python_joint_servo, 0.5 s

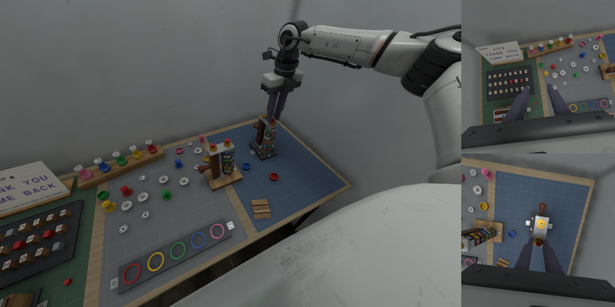R joints 106 54 -106 75 -80 89 19, 531 -399 1004, 1 0 -100, 0 -100 0, 26. L joints 126 73 -97 121 -83 93 48, 429 320 1135, 38 0 -93, 0 -100 0, 49. Torso joints 390. Base. Head -25 48. Camera 141 -33 1357, 61 -28 -74, -42 -91 0
right.servo_j([1.851, 0.946, -1.857, 1.312, -1.402, 1.554, 0.339])
right.gripper.move(0.026)
left.servo_j([2.203, 1.270, -1.700, 2.117, -1.452, 1.622, 0.842])
left.gripper.move(0.049)
torso.move(0.390)
base.move(0.000, 0.000, 0.000)
head.move(-0.438, 0.837)

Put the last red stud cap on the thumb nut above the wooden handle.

right.servo_j([1.892, 0.931, -1.826, 1.408, -1.383, 1.612, 0.436])
left.servo_j([2.200, 1.270, -1.702, 2.112, -1.453, 1.619, 0.838])
head.move(-0.437, 0.837)
